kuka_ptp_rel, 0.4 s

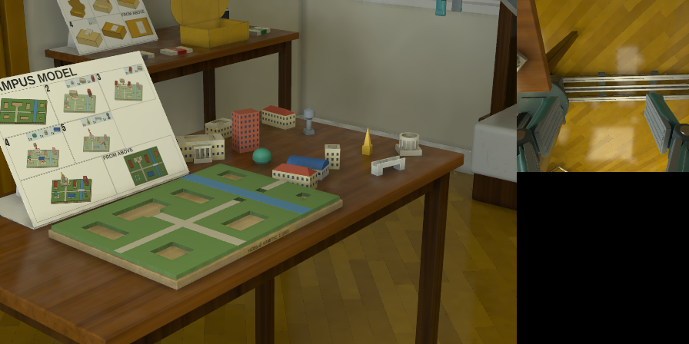R joints 44 102 124 159 0 -102 -44, 575 -501 312, 0 0 -100, 1 -100 0, 76. Torso joints 690. Base. Camera -451 1509 646, 60 -73 -33, -77 -64 0

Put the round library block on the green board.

PTP_REL {A1 -3.32, A2 -3.74, A3 -28.7, A4 -29.3, A5 -0.01, A6 3.73, A7 1.14}
GRIP(76.0)
